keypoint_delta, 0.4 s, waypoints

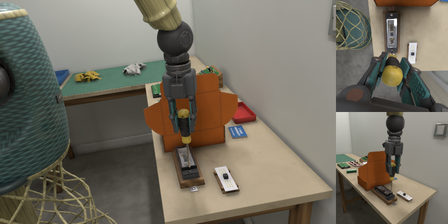R 5 337 642, 0 100 1, 98 0 -18, 31. Camera 549, -5 42 91, 99 12 0

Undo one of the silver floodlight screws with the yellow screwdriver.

R499504500510500474487500525
